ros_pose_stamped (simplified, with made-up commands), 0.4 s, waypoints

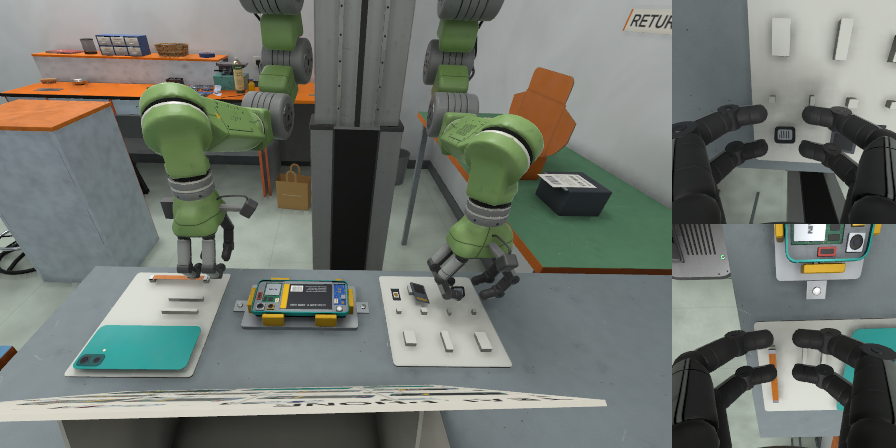R 445 -274 58, 0 0 -100, 100 1 0, 15, tips 18 -16 131, 18 15 130, -18 15 130, -18 -15 130. L 473 168 35, 8 4 -100, 2 -100 -4, 29, tips 18 23 131, 18 -22 131, -18 -23 131, -18 22 130. Base. Camera 861 -71 440, -82 2 -57, 0 100 3
right_pose: {position: {x: 0.4447, y: -0.2741, z: 0.0584}, orientation: {x: -0.705, y: -0.709, z: -0.003, w: 0.000}}
right_gripper: {position: 0.0152}
right_thumb: {thumb_x: 0.0184, thumb_y: -0.0161, thumb_z: 0.1305}
right_index: {index_x: 0.0184, index_y: 0.0152, index_z: 0.1304}
right_middle: {middle_x: -0.0184, middle_y: 0.0150, middle_z: 0.1304}
right_ring: {ring_x: -0.0184, ring_y: -0.0148, ring_z: 0.1303}
left_pose: {position: {x: 0.4725, y: 0.1684, z: 0.0345}, orientation: {x: -0.999, y: -0.009, z: -0.041, w: 0.018}}
left_gripper: {position: 0.0286}
left_thumb: {thumb_x: 0.0184, thumb_y: 0.0226, thumb_z: 0.1308}
left_index: {index_x: 0.0184, index_y: -0.0221, index_z: 0.1305}
left_middle: {middle_x: -0.0184, middle_y: -0.0226, middle_z: 0.1307}
left_ring: {ring_x: -0.0184, ring_y: 0.0223, ring_z: 0.1305}
base: {forward: 0.0000, left: 0.0000, turn_left: 0.000}

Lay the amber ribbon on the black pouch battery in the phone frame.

right_pose: {position: {x: 0.4291, y: -0.3401, z: 0.0495}, orientation: {x: -0.705, y: -0.709, z: 0.000, w: -0.002}}
right_gripper: {position: 0.0159}
right_thumb: {thumb_x: 0.0184, thumb_y: -0.0156, thumb_z: 0.1309}
right_index: {index_x: 0.0184, index_y: 0.0153, index_z: 0.1305}
right_middle: {middle_x: -0.0184, middle_y: 0.0151, middle_z: 0.1305}
right_ring: {ring_x: -0.0184, ring_y: -0.0148, ring_z: 0.1304}
left_pose: {position: {x: 0.4725, y: 0.1684, z: 0.0333}, orientation: {x: -0.999, y: -0.009, z: -0.040, w: 0.018}}
left_gripper: {position: 0.0289}
left_thumb: {thumb_x: 0.0184, thumb_y: 0.0222, thumb_z: 0.1301}
left_index: {index_x: 0.0184, index_y: -0.0226, index_z: 0.1306}
left_middle: {middle_x: -0.0184, middle_y: -0.0230, middle_z: 0.1306}
base: {forward: 0.0001, left: 0.0001, turn_left: 0.001}
